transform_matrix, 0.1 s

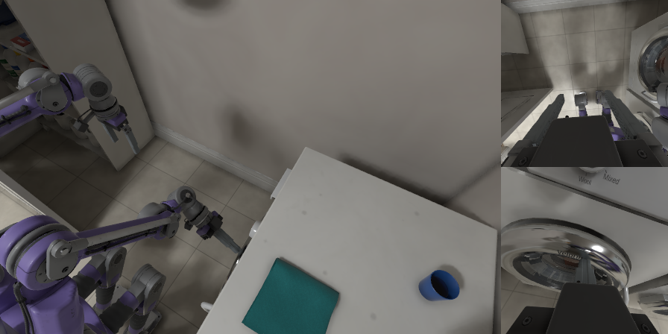R 369 -386 634, -4 -82 -57, -98 -8 18, 0. L 426 52 831, 0 0 -100, 0 -100 0, 80. Camera 123 -547 1527, 51 26 -82, 49 -87 3
right matrix: 0.197 -0.980 -0.036 0.369 -0.562 -0.083 -0.823 -0.386 0.804 0.182 -0.567 0.634; gripper: 0.000
left matrix: 1.000 0.000 -0.003 0.426 0.000 -1.000 -0.001 0.052 -0.003 0.001 -1.000 0.831; gripper: 0.080

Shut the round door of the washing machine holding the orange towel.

right matrix: 0.201 -0.979 -0.038 0.369 -0.556 -0.082 -0.827 -0.379 0.807 0.187 -0.560 0.644; gripper: 0.018
left matrix: 1.000 0.000 -0.003 0.426 0.000 -1.000 0.000 0.051 -0.003 0.000 -1.000 0.831
